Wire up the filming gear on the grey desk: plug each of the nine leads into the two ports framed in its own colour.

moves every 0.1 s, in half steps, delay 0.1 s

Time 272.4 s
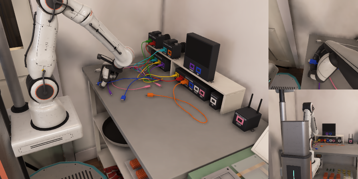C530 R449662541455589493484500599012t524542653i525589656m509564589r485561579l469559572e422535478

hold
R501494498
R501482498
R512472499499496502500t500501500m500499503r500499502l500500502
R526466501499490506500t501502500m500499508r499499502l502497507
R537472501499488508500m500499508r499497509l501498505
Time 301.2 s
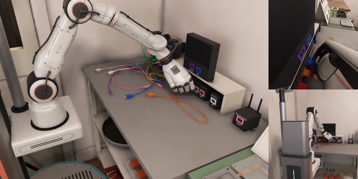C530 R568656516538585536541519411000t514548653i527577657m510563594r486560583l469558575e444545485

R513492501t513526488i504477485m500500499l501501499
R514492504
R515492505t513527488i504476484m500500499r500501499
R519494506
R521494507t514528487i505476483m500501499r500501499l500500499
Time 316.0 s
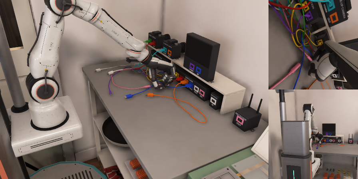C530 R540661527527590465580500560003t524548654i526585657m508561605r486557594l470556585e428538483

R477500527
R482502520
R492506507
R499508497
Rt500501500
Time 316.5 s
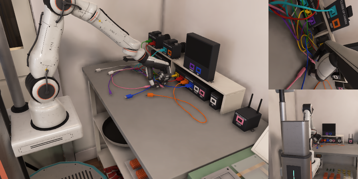C530 R536662532527590465580499560003t524548654i525585656m508561605r486557594l470556585e427538484

hold
hold
R499506497t500504501i500496501
hold
Rt500504501
R497506497t500504500i500495500m500501501
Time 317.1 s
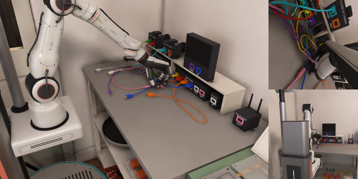C530 R536662532527590466580499560000t524551655i525583656m508561605r486557594l470556585e427538484

hold
Rt500499500i500498500
Rt501503498i501496498m500500499r500500499l500500499
Rt501508496i501491496m500500496r500500496l500500496
Rt502512494i502488494m500500495l501500496
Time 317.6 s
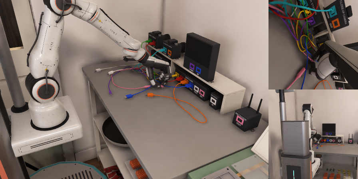C530 R536662532527590466580499560000t524553655i526581657m509562605r486557594l470556585e427538484

Rm500500495r500500496l501501496
Rm500500495r500500496l501501496
Rm500500496r500500496
Rm500500496r500501496l500501497
Rm500500496r500501496l500501497
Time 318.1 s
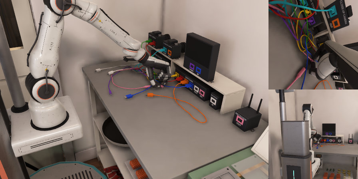C530 R536662532527590466580499560000t524554655i526581656m509562597r486557587l470557578e427538484

hold
Rm500500496r499501496l500501497
hold
R497502497m500501497r499501497l500501497
R497494497
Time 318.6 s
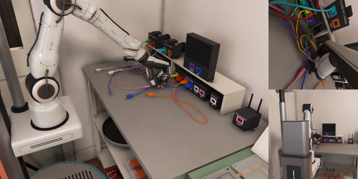C530 R536662532527590466580499560000t524554655i526581656m509562591r486558582l469559574e427538484

R497486497m500502498r500502498
R499476497
R500468500t501509496i502491496r500502499
R500462500t501506497i501495497r500502499
R499468497
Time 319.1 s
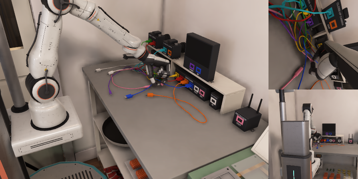C530 R536657531527590465580499560000t524553655i526581657m509564589r486560579l469559572e425537483

Ri501494497
R499494497
hold
hold
R498492479
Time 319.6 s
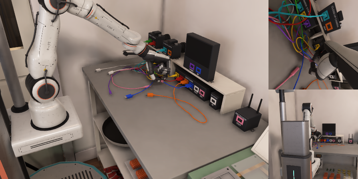C530 R536653531527590465580500560000t524553655i526580656m509564589r486561579l469559572e423536481

R497486457500502500500
R495480434502508501500
R496478417502514501500
R494484407504520502500
R490490406504524502500
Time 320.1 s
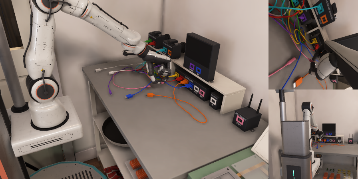C530 R535650518525590465583499556000t525553655i526580656m509564589r486561579l469559572e418534476

R489494403501528503500
R490498401501530503500
R490502401504532502500t500508496i501493497
R487504402504532502500t500506497i501495498
R486508404501532503500i501494497
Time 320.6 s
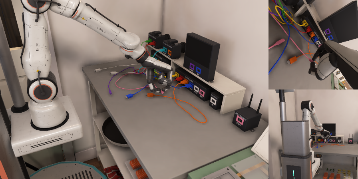C530 R532649492514592464595499533000t525553655i526580656m509564589r486561579l469559572e411532470

R490512406501532503500
R491520419502528501500t500504499i500497499
R491526437502524501500t500504499i500496499
R495530458500514500500t499501502i500498502m500498517r500496515l501496513
R496530474498506499500t500498501i500502501
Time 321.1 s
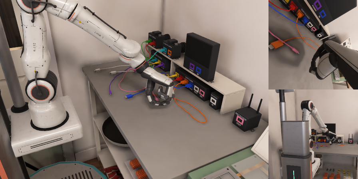C530 R528653469502594466600500506000t525558653i527576655m509564589r486561579l469559572e411532468

R496526489497502501500t500503499i500497499m500499511r500498510l501498508
R499516497t501509495i501491495m500501497r500501498l500501498
Rt502512494i502488494m500500495r500500496l501501496
R500500500t501508496i501492496m500500495r500500496l501501496
Rt501503499i501498499m500500496r500500496l501501497
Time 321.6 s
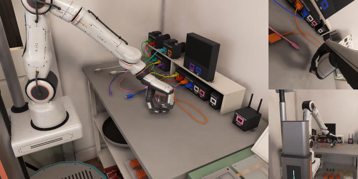C530 R528659466501594465600500503000t524559653i527575655m509562600r486558589l470556581e414533468

R497492501t500500499i500501500
R495470502502498501500t500495500i500506501m500500501r499500500l501500501
R491452505501494503500t500487502i499512501m500500507r500498504l500499502
R489450506502490505500t500484503i498515501r500497505
R486460511505486509500t500488501m500500507r500498504l500499502
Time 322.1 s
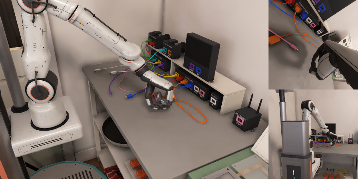C530 R527654466501594465600501505000t524554654i527581656m509562599r486557588l470556579e410532467

R483466512507482510500t500495499i499505500r500500503l500500502
R482472516507482510500l500500502
R479474521507480510500i500499500r500501502l500500503
R475476526508478512500m499500500r500501502
R473478531509476513500
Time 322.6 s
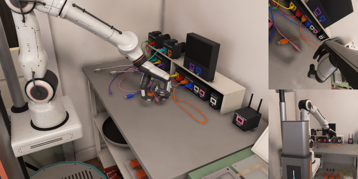C530 R522645471499595469597508521012t524542654i525591657m509562606r486556593l469556582e401532466

R470480537509474513500l501500501
R464482545510472516500
R460484554512470517500
R460486563512468517500
R458488569512468517500
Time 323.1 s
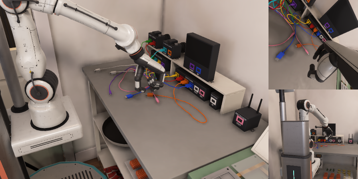C530 R513640483494597476587517546012t524543654i525591657m509562606r486557594l470556584e396532465

R455490574511466518500
R456492579511466518500
R458494584513468519500
R458496584513470519500
R459498587513468519500
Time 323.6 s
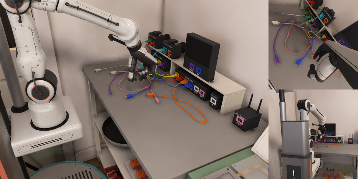C530 R502637504486597482565523572012t524543654i525591657m509562606r486557594l470556584e398532465

R458500588511468518500
R460502589511468518500
R460502589513468519500
R461504590513468519500
R465504587512470517500
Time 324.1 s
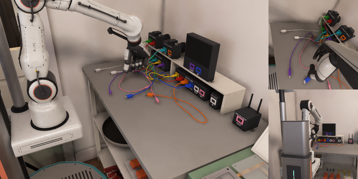C530 R490637528476596485536523590012t524543654i525591657m509562606r486557594l470556584e408532469

R467506588512468517500
R468508584511468518500
R473510584513468519500
R477510580513470519500
R480512574511470518500
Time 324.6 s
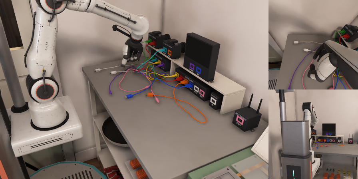C530 R481638552466593485504517598012t524543654i525591657m509562606r486557594l470556584e424536480

R482518569512468517500
R485522568512468517500
R488528560510470518500
R488540551510472516500
R485552542509476513500
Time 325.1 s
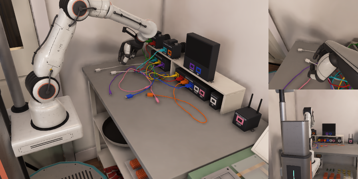C530 R477643571457589482472506596012t524543654i525591657m509562606r486557594l470556584e440547495

R486554522506488507500
R486548507
R492526499
hold
R499498497500500500500
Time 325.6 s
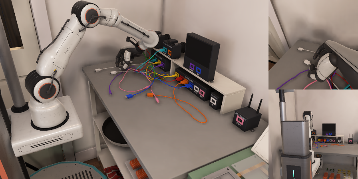C530 R473655577454587480461500592012t524543654i525591657m509562606r486557594l470556584e447555503

hold
hold
R486506492502506495500
R475514487505512489500
R473516486505510489500
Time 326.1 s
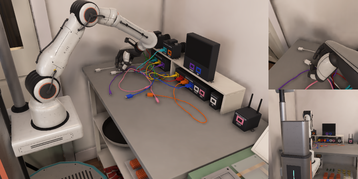C530 R472656577455588482464500593012t524543654i525591657m509562606r486557594l470556584e446554503

R481516489503506493500
R490516493
R494514495
R497512497
R498510499
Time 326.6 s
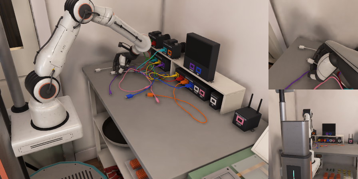C530 R468661575459590485467500595012t524543654i525591657m509562606r486557594l470556584e442549499

hold
R499500497
Rt500501501i500499500
hold
hold
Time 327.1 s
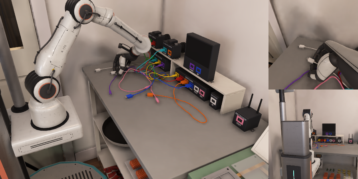C530 R468662575459590485467500594011t525543655i525590657m509561606r486557594l470556584e442550500

R499502497t500501500
R499506497
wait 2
R497502497t499502500i500497500
R497500497t499504500i500495500
R499502497i500495500
R499504497t499504500i500495500
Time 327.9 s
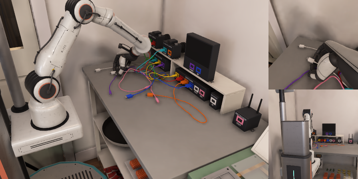C530 R468662575459590485467500595009t525544655i525588657m509561605r486557594l470556584e442550500

Ri500495500
Rt499503500i500495500
R498496499t499499500i500499500
R496488498t500504498i501495498m500501498r500501498l500500499
R497480497t501510496i502490495m500500495r500500496l500500496
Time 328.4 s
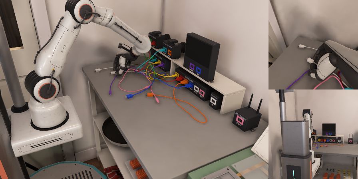C530 R468662575459590485467500595004t525547655i525584657m509561605r486557594l470556584e442550500

R499472497t501509496r500500496l501500496
R501464498t501505498i501495497m500500495r500500496l501501496
R499464497m500500496r500500496l501501496
R499474497m500500496r499500496
Rt500505498m500500496r499501496l500501497
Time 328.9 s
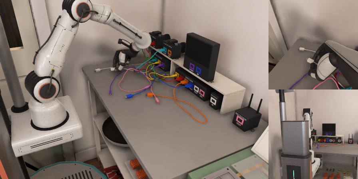C530 R468655575459590486467500595003t525548654i526582656m509562598r486557589l470556579e440548498

Rm500500496r500501496l500501497
Rm500500496r500501496l500501497
Rm500500496r500501496l500501497
R501486494498508499500t501508497i501491496m500501497r499502498
R508466488494524499500t501513495i502487494m500502498
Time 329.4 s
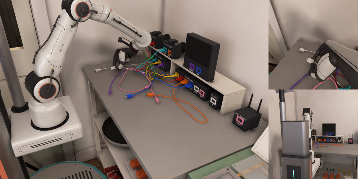C530 R468654575459590485467500595002t524548654i526582656m509562592r486558582l470558574e440547498

R514454480490536498500t502515493i503485492r499502499l500501499
R521454472486546498500t503518491i504482490m500501499r500502498
R526460468486550498500t503521490i504480488
R528464467486552498500t504524488i504477486
R529470465486550496500t505526487i502475483
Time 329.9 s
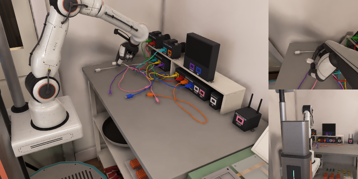C530 R473644570455589491502511599002t524549653i530582657m509564590r486560580l469559573e430540488

R533472462486550496500t507528485i504472481
R536472459486552496500
R536474459486552496500
R536478459489550495500t505529484
R538482456489550495500
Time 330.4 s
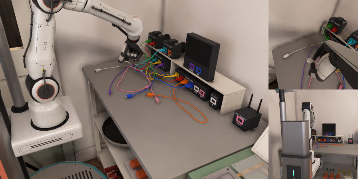C530 R482637561455589502549522584002t524549654i526582657m509564589r486561580l469559572e418534477

R541484453489552495500
R543486454490552493500
R544490452492550494500
R546494451493552492500
R550498448494552493500
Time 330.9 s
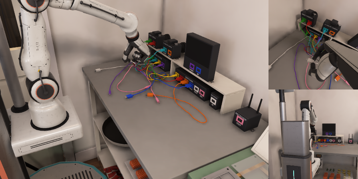C530 R494633550463592516583525549002t524549654i526582657m509564589r486561580l469559572e408532470

R551500446494552493500
R553504447494552493500
R556506444497552492500
R560512441497554492500
R561516442498552490500
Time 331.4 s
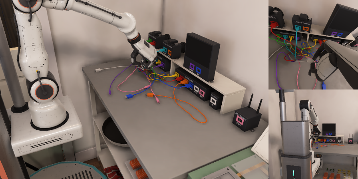C530 R509634536479594529598521501002t524549654i526582657m509564589r486561580l469559572e404532468

R566520442500552491500
R567524440500554489500
R569528439500554489500
R572528443503552488500
R577532442504552486500
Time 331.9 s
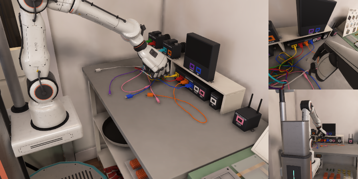C530 R528639521502594535588515454002t524549654i526582657m509564589r486561580l469559572e409532470

R580536444504552486500
R579538452502550486500
R583540457504550482500
R580536468503540484500
R573532480501526487500
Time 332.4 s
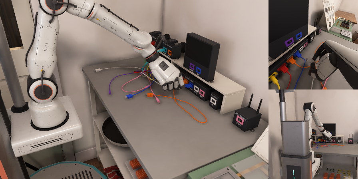C530 R551649507530589533559510420002t524549654i526582657m509564589r486561580l469559572e426536476

R558522493500512491500
R544516500498506495500
R527508503
Rt506527485i506474482m500501499r499501499
R500498500499500497500t504525487i505475485m500501498r499502498l500501498
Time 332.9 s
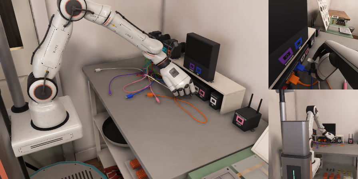C530 R566655505539587530549508413002t524549654i526582657m509564589r486561580l469559572e440542481

Rt503521490i504479488m500501496r500501497l500501497
Rt502517493i503483491m500501497r500501497
Rt502514494i502485492m500500499r500501499l501500500
Rm500500502r500500501
hold
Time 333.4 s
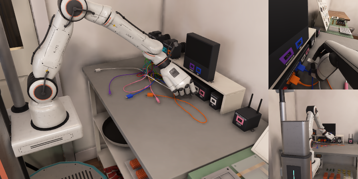C530 R567655505540587529549507413003t523549654i526582657m509565586r486562577l468561570e440542481

Rm500499502l501499501
R500498500
R505498502498506499500
R511496505496512500500
R513496506496510500500t503516493i503484491r499500500l500500501
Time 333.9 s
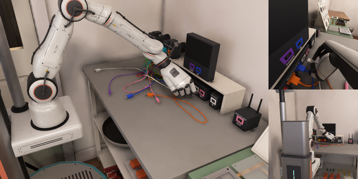C530 R567655505541587528547506412002t523549654i526582657m509564588r486562579l469560571e440543482

R511498505t503520491i503481489
R509498504
R507498503t503515494i500484492
R506498501t504514494i497485492
R508498501t505517493i499482490
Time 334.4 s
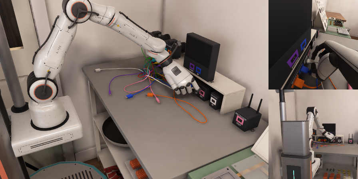C530 R570654506541588525544505410001t521550654i531582657m509564588r485561579l468560572e443545484

Rt505520490i503479487
Rt506523489i503476485
Rt507526487i500474483
Rt508528485i503471480
Rt508530484i505470479
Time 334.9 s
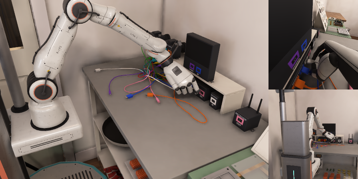C530 R571654506542588525543505410001t520550653i527582657m509564588r485561579l468560572e444545484

hold
hold
hold
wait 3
R496498498
R491498496
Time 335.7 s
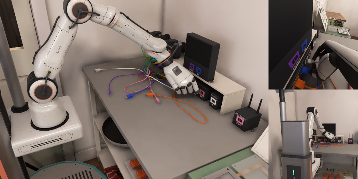C530 R571654506542588525543505410001t520550653i526582657m509564588r485561579l468560572e444545484

R486500492t508528485i506471481
R486500492t507524488i504474484l501500500
R486498492t507526487i505473483
R485498493t507522490i505477486m500501499r500501499l501500499
Rt506518492i503480489m500501498r500501498l500501499
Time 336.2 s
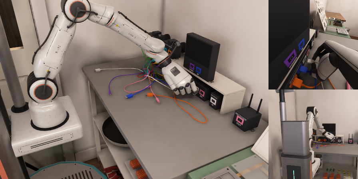C530 R568655505542588525543505410001t521550653i527582658m509564588r485561579l468560572e442544483

Rt505514494i503484491
Rm501500500r500500499
Rr500500501l501499501
hold
R501498498m500499501r500500501
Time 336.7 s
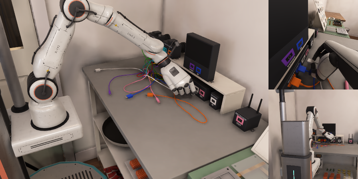C530 R567655505542588525543505410002t523549654i526582657m510565587r486562578l468560571e441543483

R509500500503498499500
R515502500503496499500
R513500501
R508498501
R505498502
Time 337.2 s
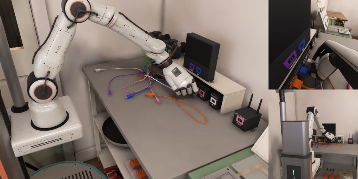C530 R570655505541587526545506411002t523549654i526582657m510564588r486562579l468560572e443544483

R505498502
R506498501
R508498501t504518492i503482490m500500501l501500501
Rt505521490i504479487
Rt506524488i505476485
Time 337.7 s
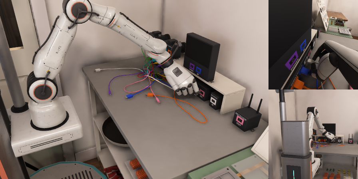C530 R571655505541587526545506411002t521549654i525582657m510564588r486562579l468560572e444545483

Rt507527486i506474483
Rt507530485i506471481
Rt507531483i506470479
hold
hold
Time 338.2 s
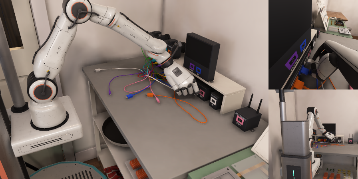C530 R571655505541587526545506411002t521549654i526582657m510564589r486562579l469560572e444545483

R500498500
R495498498
R491498496
R485498493
R484498493
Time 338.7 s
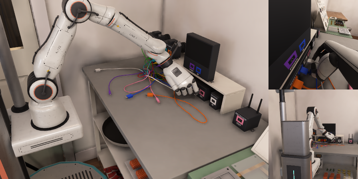C530 R570655505541587526545506411002t522550654i526582657m510564589r486562579l469560572e443544483

R485500493
Rt506527486i505473482m500501499r500500499l500500499
R497498497t506523489i504476486m500501497r500501497l500501498
Rt505519492i503480489
Rt504515494i502484491
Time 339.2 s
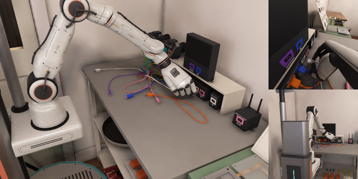C530 R568655504541587526545505411002t522549654i527582658m510565587r486562578l468560571e441543482

Rt504515494m500500501r499500500l501500501
hold
Rm500500502r500499501l501499502
R498498499
hold
